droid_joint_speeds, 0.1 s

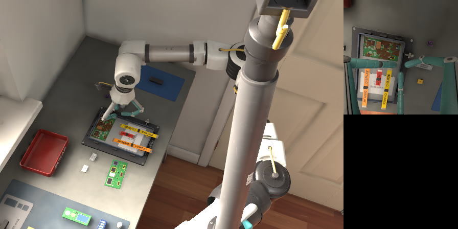R joints 110 38 -102 91 -87 77 -52, 631 -111 800, 12 5 -99, 24 -97 -2, 23, tips 0 -18 167, 15 9 168, -16 9 167. Torso joints 205. Camera -29 344 2037, 37 -42 -83, -62 -77 11

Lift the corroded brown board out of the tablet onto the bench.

[-0.04, -0.38, 0.05, -0.15, -0.04, -0.01, -0.48, 0.87, 0.000, 0.000, 0.000, 0.000, 0.000, 0.000, 0.000, 0.000, 0.000, 0.001]
